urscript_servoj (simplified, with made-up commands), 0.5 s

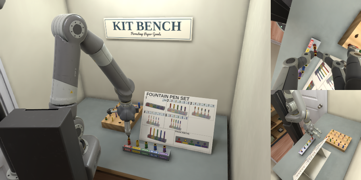R joints 24 12 -14 139 4 32 -63, 348 -204 133, 5 2 -100, 99 11 5, 4, tips 0 -16 175, 30 108 170, 0 11 177, -30 98 175. Torso joints 799. Base. Camera -603 -365 875, 89 10 -45, 8 -100 -6
servoj([0.4142, 0.2141, -0.2520, 2.4284, 0.0691, 0.5600, -1.1030])
rq_move(249)
set_thumb([0.000, -0.016, 0.175])
set_index([0.030, 0.108, 0.170])
set_middle([0.000, 0.011, 0.177])
set_ring([-0.030, 0.098, 0.175])
set_torso([0.799])
set_base([0.000, 0.000, 0.0000])

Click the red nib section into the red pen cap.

servoj([0.4572, 0.3060, -0.2064, 2.4381, 0.1759, 0.4458, -1.1457])
rq_move(255)
set_thumb([0.000, 0.001, 0.168])
set_middle([0.000, -0.015, 0.164])
set_ring([-0.030, 0.095, 0.176])
set_base([0.000, 0.000, -0.0002])
